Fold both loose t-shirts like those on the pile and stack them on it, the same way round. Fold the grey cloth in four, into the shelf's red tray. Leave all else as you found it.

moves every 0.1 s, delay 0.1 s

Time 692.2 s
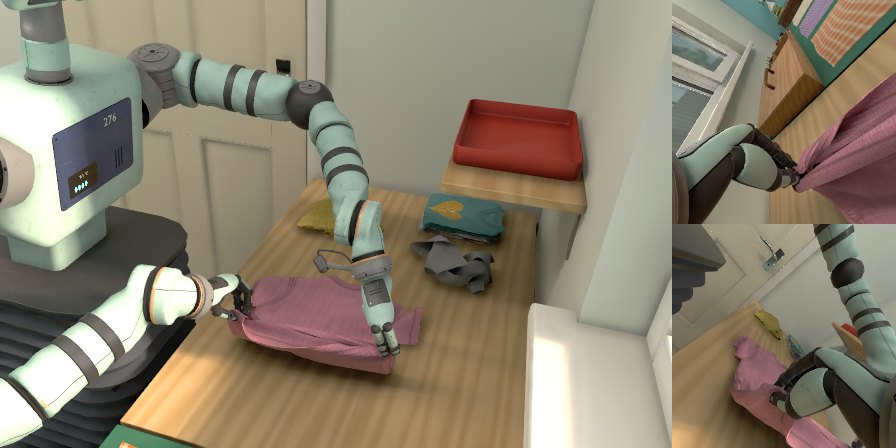C531 R461656430525594522551468580001t513535603i517548605m503548604e393627346 L523656411527596498487506599000t512469606i518458605m503459606e489589501

R490519475501500500500e478489490 L490519476501500499500
R491516476 L490515476501500499500
R491515477 L491513476502500498500
R491514477500500500500 L492514477502500498500
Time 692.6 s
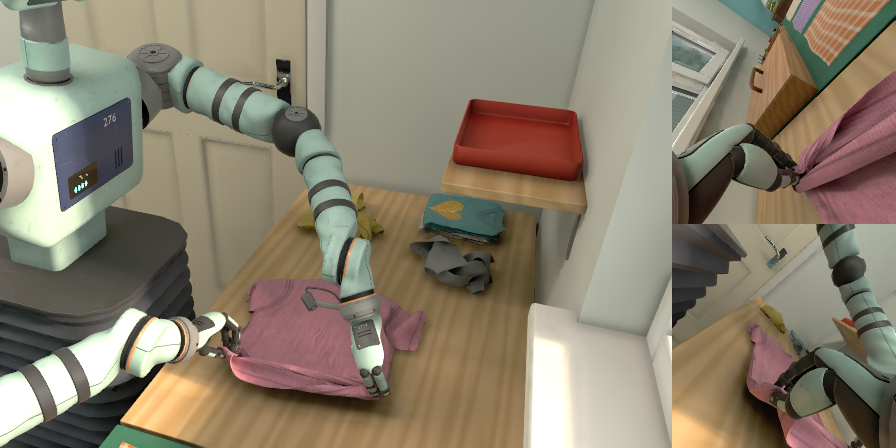C531 R458665418525594524551466579001t513535603i517548605m503548604e383622341 L519665399529596500487503599000t512469606i518458605m503459606e483596487

R491514477 L492514477501500498500
R492513478 L492513478501500498500
R495507487 L494507488
hold
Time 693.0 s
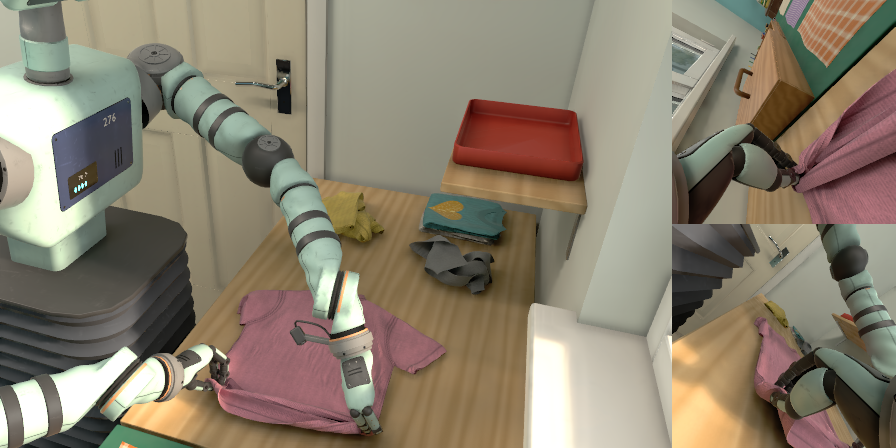C531 R454672408525594524551466579001t513535603i517548605m503548604e378615337 L516673388531595503488501599000t512469606i518458605m503459606e470604471

hold
L500498503
L499498502
hold
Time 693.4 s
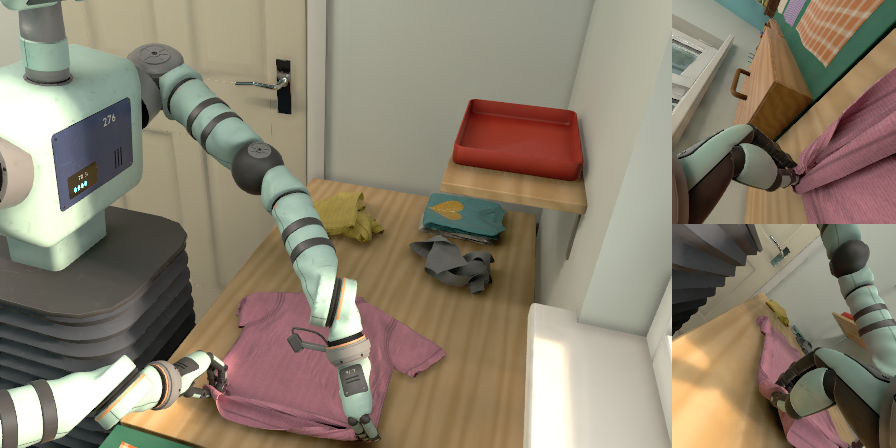C531 R454673407525594524551466579001t513535603i517548605m503548604e378614336 L516673388531595503487501599000t512469606i518458605m503459606e468605470

hold
hold
hold
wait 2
R498500500 L499499501500499499500m501505497
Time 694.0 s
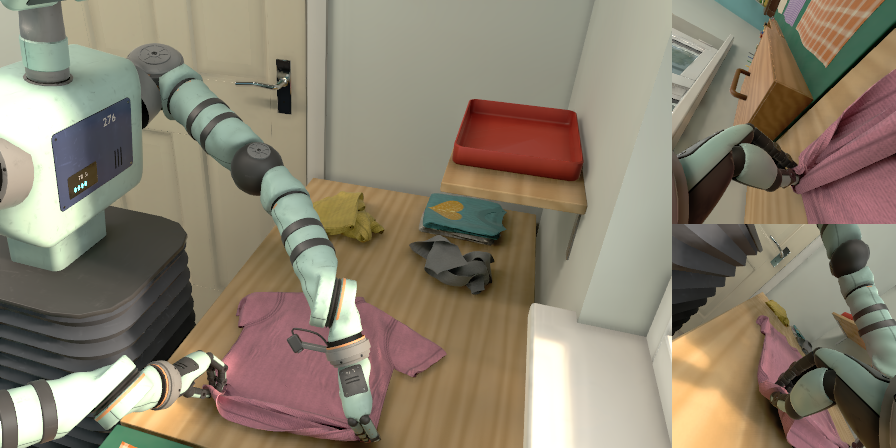C531 R454673407525594524551466579001t513535603i517548605m503548604e378614336 L516673387531595503487501599000t512469606i518458605m503459606e468605470

R497501499499500500500t500507498 L498500500499498498500t502487496i499506498m501503498
R496501499t500503499i500496499m500499500 L498500500498498497500t501497498i500497500m501495499
R496501499499500501500t500497501i500501500m500502501 L499500500498499497500t501497499i500498500m500497499
R497501498498500501500t500490502i501506501m500506501 L499500500498499497500t501503499i500491500m500491499
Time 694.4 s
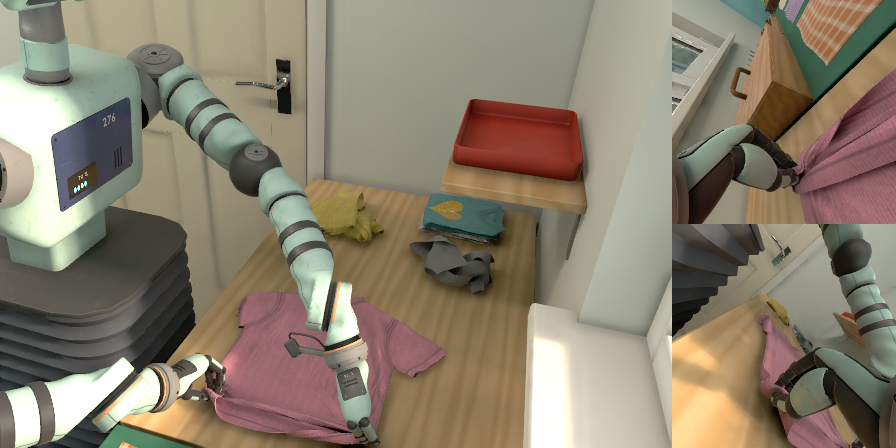C531 R453674406525594523551467580001t513535603i517548605m503548604e377614336 L516674387534594503485502599000t512469605i517457606m503458606e467606469

R497501497498500501500t500492502i501504501m500504501 L498500500498498496500t501499499i501494499m500497500
R495500495497500502500t500491501i501506500m500505500 L497500498498498496500t501504499i500489498m500494500
R494499492496500502500t500497500i500502500m500501500 L497499497499498497500t500501500i500497500m500499501
R494499491496500502500t500496500i500504500m500503500 L497499496499498497500t500505500i500495500m500495500
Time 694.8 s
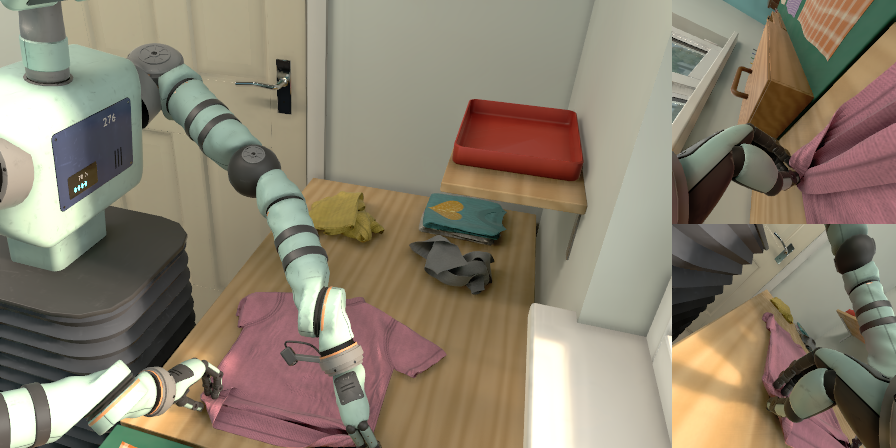C531 R452675403523595520551471581014t513526605i518552606m503553605e377612336 L516675385538592501483506598006t513470604i518451605m503452605e466606468

R494500491497500502500 L497499496499498496500
R496499495498500502500i500502500 Li500498500
Lt500502500
R499499501t500499500m500501500 L498498502500499500500t500502500i500499500m500498500e498505501
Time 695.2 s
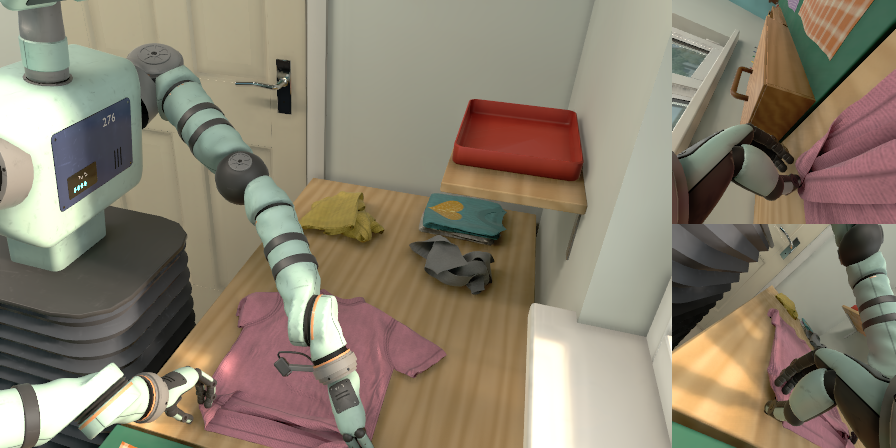C531 R449676399520597516552476582020t513523605i518556605m503556605e376609334 L515675383542591502481507598015t513474604i518446605m503447605e462608465

R497499497498500501500 L498499500499498499500e491507495
R495498493497500502500t500499500i500501500 L497498498499498498500t500502500i500499500e487504491
R495493491497501501500 L496489498e504495501
R495488491498503501500t500499500i500501500m500501500 L497482501499500500500i500499500m500499500e520489511
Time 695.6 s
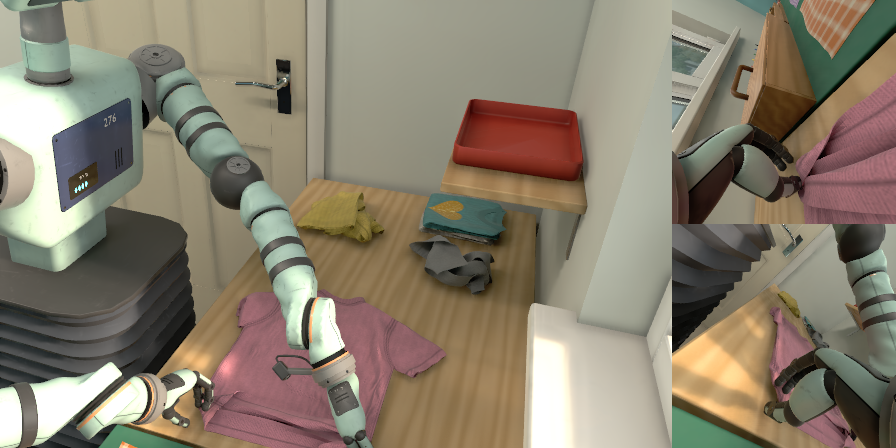C531 R448676397519597513553479582021t513522605i518556605m503557605e375607334 L515676382543590502479508597018t512476604i518446605m503445605e459609463

R496486492498504502500 L498480503499500502500
R497485492498504502500t500499500i500501500 L497480504499500503500t500501500i500499500m500499500
R501486493499508502500 L494481512499498504500
R505487495499512503500t500499500m500501500 L492482521500496506500t500502500i500498500m500498500
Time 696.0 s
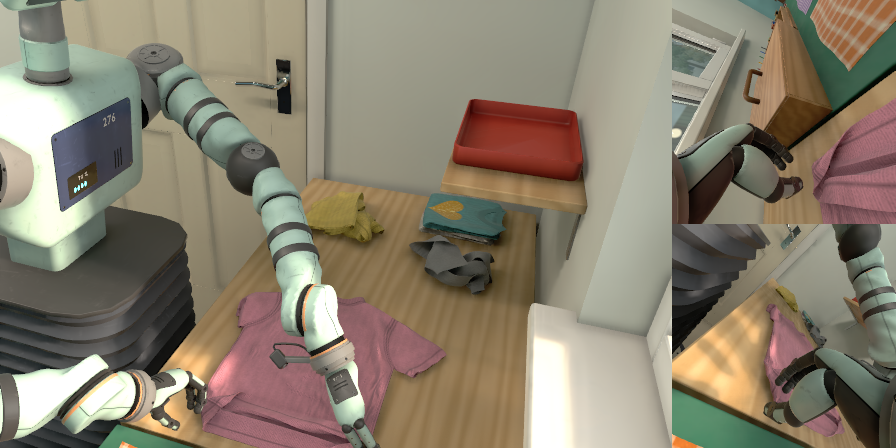C531 R447670392517598509557483580023t513522605i518557605m503557605e373600332 L515668382542591501478509597019t512477604i518445605m503444605e468604468

R507487497499513504500 L491482525500495507500m500499500
R508487497499513504500t500499500i500501500 L491483526500495507500m500498500
R508488497499514504500 L491484526500495506500
R508488496499514504500t500499500m500501500 L491484525500494507500t500501500i500499500e515487523
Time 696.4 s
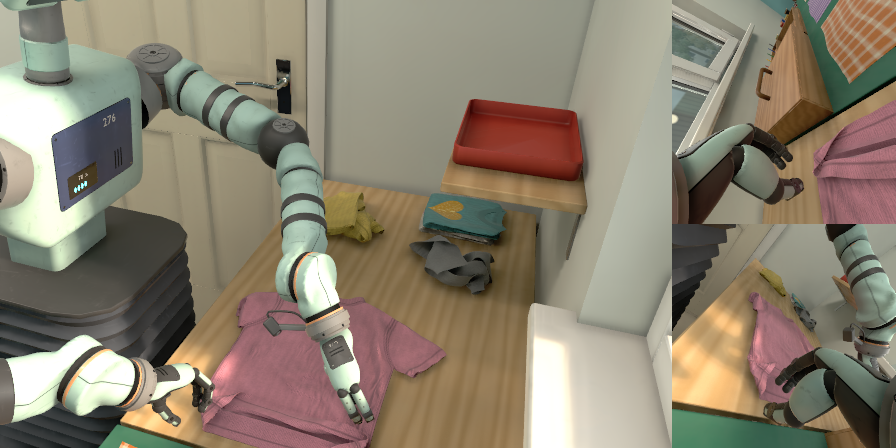C531 R450665390513599505572487568025t513521605i518558605m503558605e372599332 L511661391533594503471507595023t512478604i518443605m503443605e480598482

R507487495499514504500 L491484524500494507500e513486521
R507487496499514504500t500499500i500501500 L491484524500495507500t500502500i500498500m500499500
R507487496499514504500 L492483525500495507500i500499500
R508487496500514504500t500499500 L492484525500495507500i500499500m500498500
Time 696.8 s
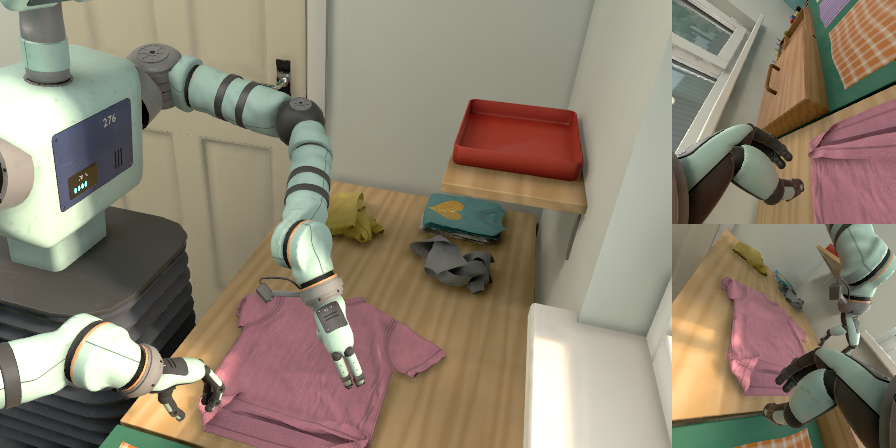C531 R453660387507600502586493551026t513520605i518559605m503559605e373601332 L507654401524597505462505592024t512479604i518442605m503442605e486592493

R508487497500513504500 L491484525501495507500i500499500
R507488497499512504500 L492485523501495506500
R504492498499508502500 L495490514500496504500
L498496505
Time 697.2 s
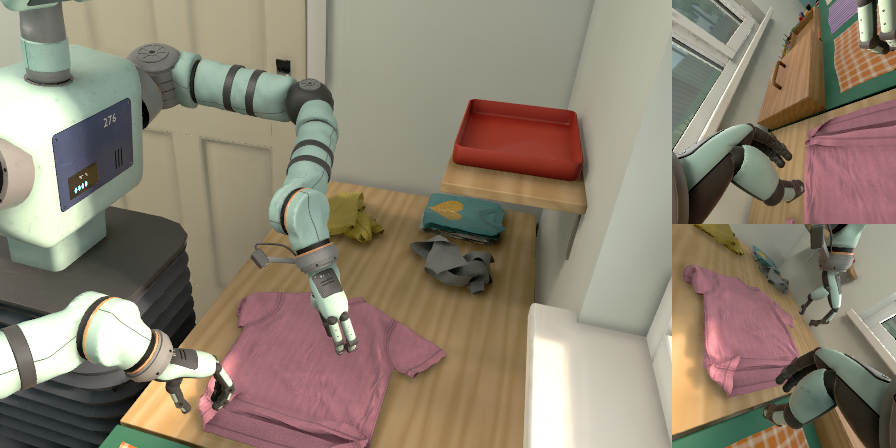C531 R457655385500600500595499532027t512519605i518560605m503559605e377601332 L503648412514599506455501589027t512480604i518441605m503440605e489587502

hold
hold
hold
hold
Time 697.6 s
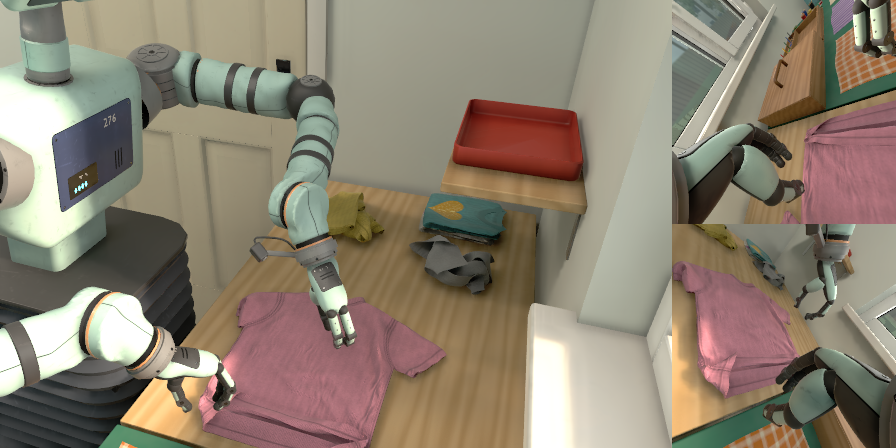C531 R457655385500600500595500530027t512519605i518560605m503559605e377601332 L503647413513599506454500589027t512480604i518440605m503440605e490586503

L500499503
R500499502
hold
hold
